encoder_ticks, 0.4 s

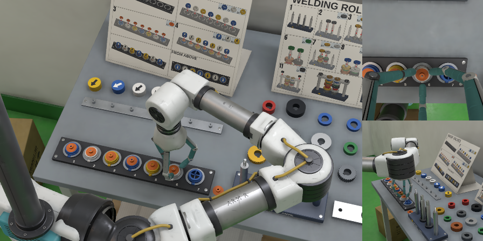R joints 101 48 -96 123 -87 87 6, 386 -120 44, 0 -1 -100, -35 -94 1, 32, tips 0 -22 199, 19 11 199, -19 11 199. Torso joints 291. Base. Camera -313 -524 1468, 49 26 -83, 41 -91 -4
3201,2592,953,3453,1054,3037,2114,32,0,-22,199,19,11,199,-19,11,199,291,0,0,2048

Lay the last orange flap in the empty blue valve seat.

3225,2662,966,3469,1074,3061,1838,32,0,-22,200,19,11,199,-19,11,199,291,0,0,2048
